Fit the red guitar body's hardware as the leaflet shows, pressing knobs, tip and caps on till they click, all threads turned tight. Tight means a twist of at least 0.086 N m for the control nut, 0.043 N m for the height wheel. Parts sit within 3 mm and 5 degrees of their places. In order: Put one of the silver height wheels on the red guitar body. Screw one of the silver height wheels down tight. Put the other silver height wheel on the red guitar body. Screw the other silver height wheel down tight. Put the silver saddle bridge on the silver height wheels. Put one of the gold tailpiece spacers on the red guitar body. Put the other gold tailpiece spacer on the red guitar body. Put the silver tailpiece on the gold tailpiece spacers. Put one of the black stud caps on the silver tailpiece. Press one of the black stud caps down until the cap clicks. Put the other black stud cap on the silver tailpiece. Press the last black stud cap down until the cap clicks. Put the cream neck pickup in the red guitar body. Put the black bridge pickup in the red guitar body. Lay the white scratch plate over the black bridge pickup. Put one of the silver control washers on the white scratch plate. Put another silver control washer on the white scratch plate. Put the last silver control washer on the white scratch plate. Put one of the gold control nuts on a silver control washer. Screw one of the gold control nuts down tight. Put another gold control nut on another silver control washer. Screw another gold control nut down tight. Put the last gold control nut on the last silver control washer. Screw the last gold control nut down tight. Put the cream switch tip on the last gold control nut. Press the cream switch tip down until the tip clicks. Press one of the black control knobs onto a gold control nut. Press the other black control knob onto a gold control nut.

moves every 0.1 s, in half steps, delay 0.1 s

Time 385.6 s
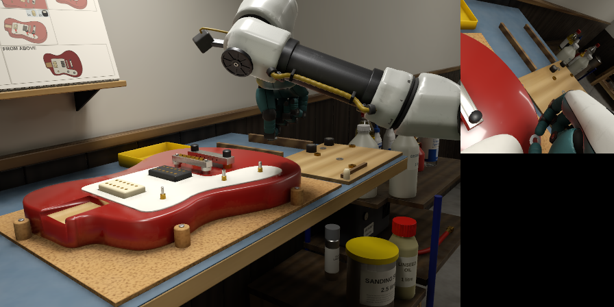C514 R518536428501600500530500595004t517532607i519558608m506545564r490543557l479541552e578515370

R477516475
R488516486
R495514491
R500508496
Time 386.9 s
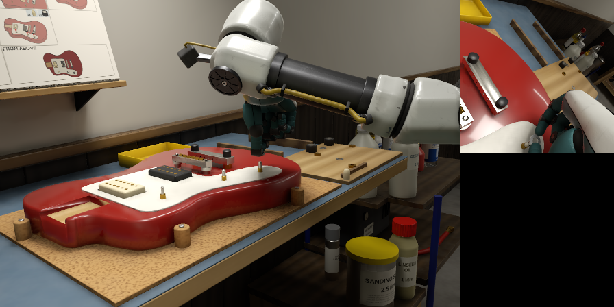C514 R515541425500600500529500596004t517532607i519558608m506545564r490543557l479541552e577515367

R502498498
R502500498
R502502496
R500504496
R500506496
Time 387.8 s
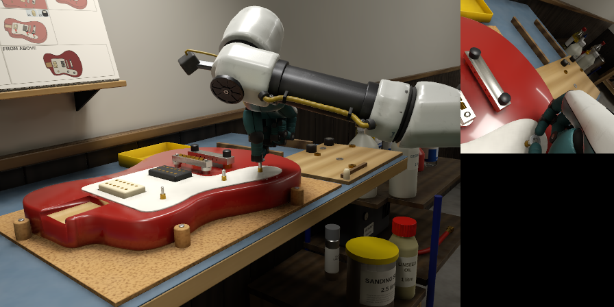C514 R515544425500600500529500596004t517532607i519558608m506545564r490543557l479541552e577516367

R500506498
R500506498
R500506498
R502508498t500505497i501496498
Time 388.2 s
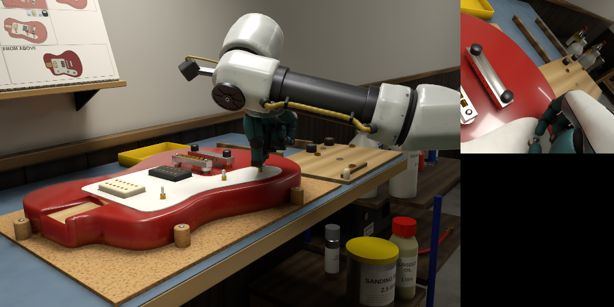C514 R515546425500600500529500596004t517532607i519558608m506545564r490543557l479541552e578516367

R502508498
R502508496
R502496498
hold
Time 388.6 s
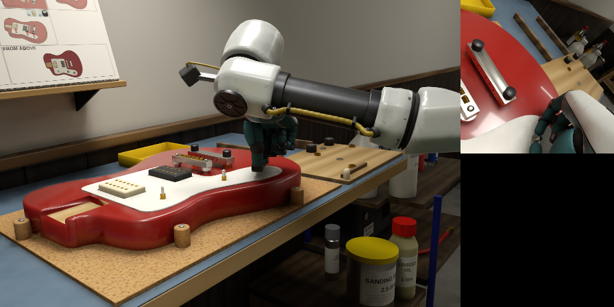C514 R515548425500600500529500596003t517533607i519558608m506545564r490543557l479541552e578516366

hold
hold
hold
hold
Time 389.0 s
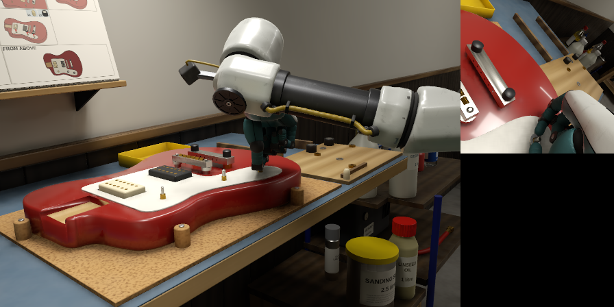C514 R515547425500600500529500596003t517533607i519558608m506545564r490543557l479541552e578516367

hold
R502492498
hold
R502498498
R500504496
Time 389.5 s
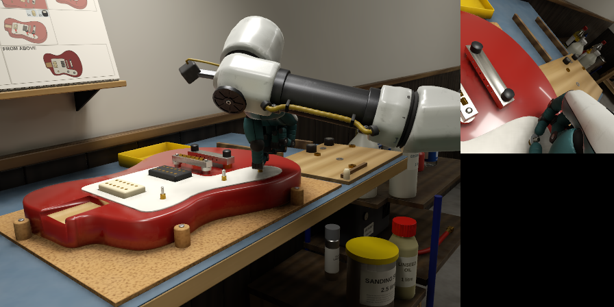C514 R515546425500600500529500596003t517533607i519558608m506545564r490543557l479541552e578516367

R500506496
R502508496
R500496498
hold
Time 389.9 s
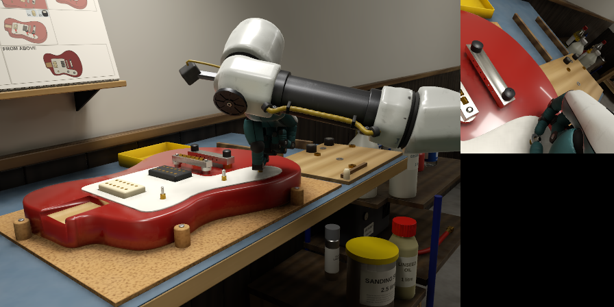C514 R515547425499600500529500596003t517534605i519558609m506545564r490543557l479541552e578516366

hold
hold
hold
hold
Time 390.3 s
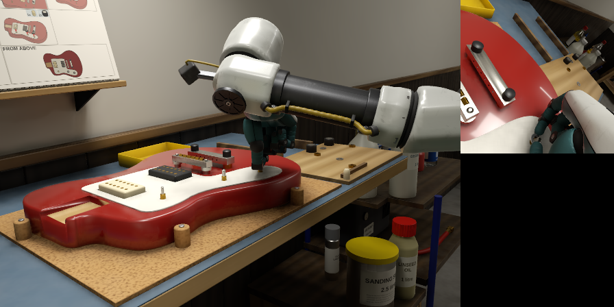C514 R515547425500600500529500596003t517534606i519558609m506545564r490543557l479541552e578516367

hold
R503498494
hold
R501496494
hold
R500498496
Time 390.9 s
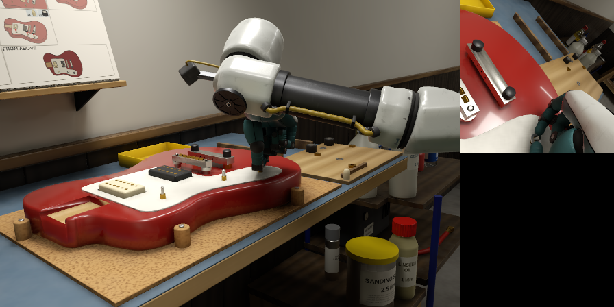C514 R515547425500600500529500596003t517534606i519558609m506545564r490543557l479541552e578516366

R502498496
Rt501503499
hold
R502498498
hold
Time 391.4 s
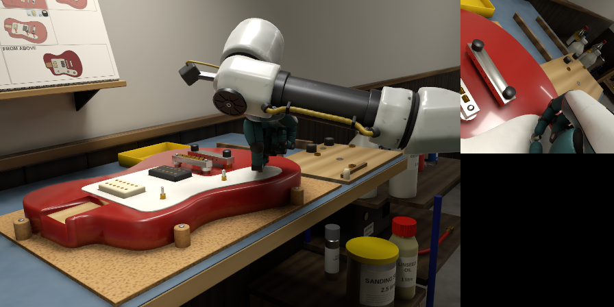C514 R515547425500600500529500596003t517534606i519558609m506545564r490543557l479541552e578516366

R500498498
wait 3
R500496496
hold
R500498496
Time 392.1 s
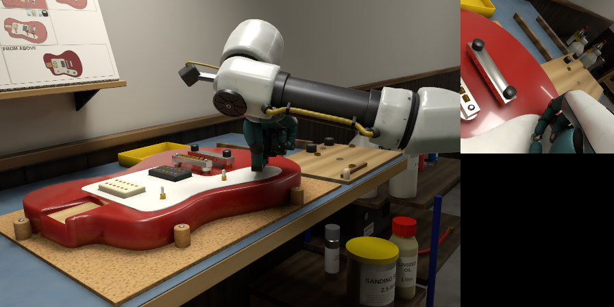C514 R515547425500600500529500596003t518534606i519558609m506545564r490543557l479541552e578516366

Ri500495497
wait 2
R502496498
R504494499
hold
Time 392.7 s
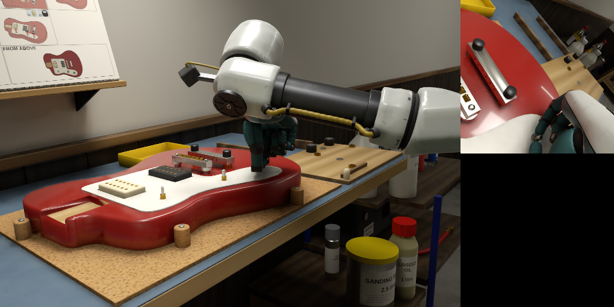C514 R515547425500600500529500596003t518534606i518558609m506545564r490543557l479541552e578516366

R504500499
R504504499
R504506499
R502506498
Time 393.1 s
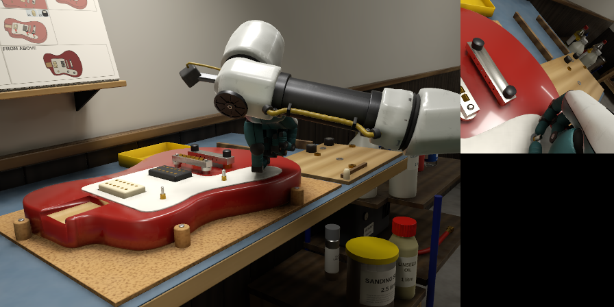C514 R515548425500600500529500596003t518534606i518558608m506545564r490543557l479541552e579517366

R502508498
R502496498
hold
hold
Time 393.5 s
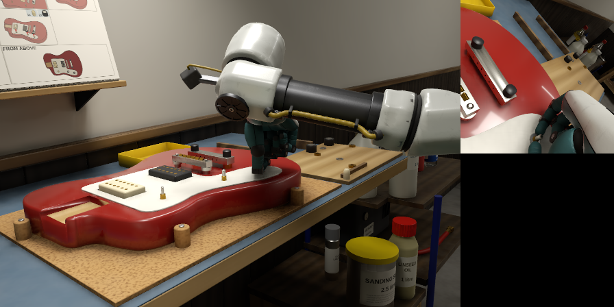C514 R515548425500600500529500596003t518533607i518558608m506545564r490543557l479541552e579517366

hold
hold
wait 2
R504498499t498503498
hold
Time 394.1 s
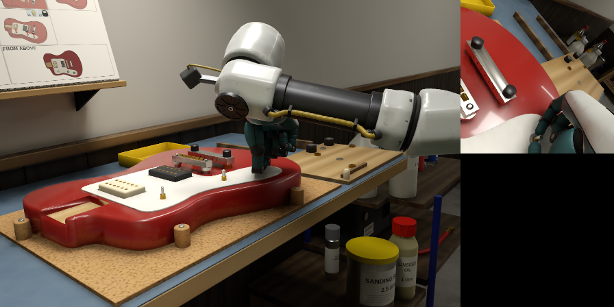C514 R515548425500600500529500596003t518533607i518557608m506545564r490543557l479541552e579517366

hold
R506496497
hold
R506498497
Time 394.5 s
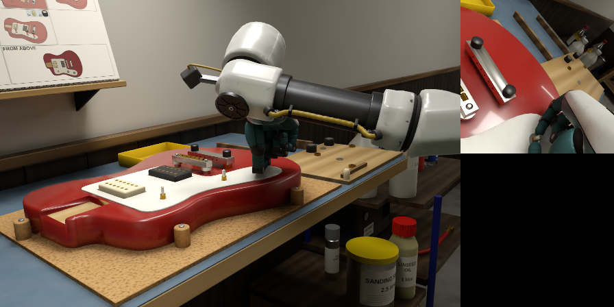C514 R515548425500600500529500596003t518533607i518557608m506545564r490543557l479541552e579517366

hold
R506500499
R504498500
R502498500
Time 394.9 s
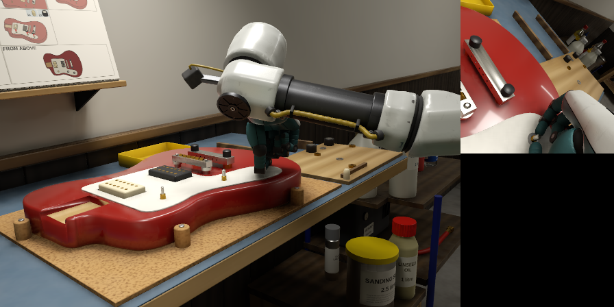C514 R516548425500600500529500596002t517533607i519557608m506545564r490543557l479541552e580517366

R498498500
Rt501501499i501499499m500500501r500500501
Rt502503498i500497499l500499501
R496498498
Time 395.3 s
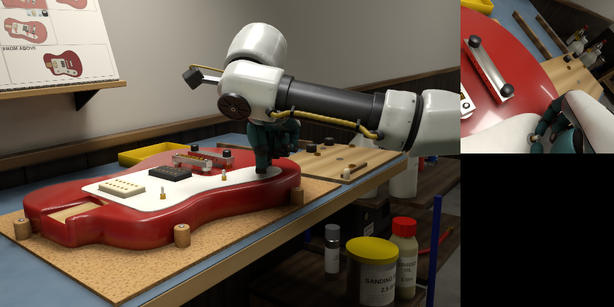C514 R516548425500600500529500596001t516534606i519556607m506545565r490542558l479541552e579517366

Rt502504498
R499496496l500501499
R498496498r500500499
R500498500i501496498m500500499
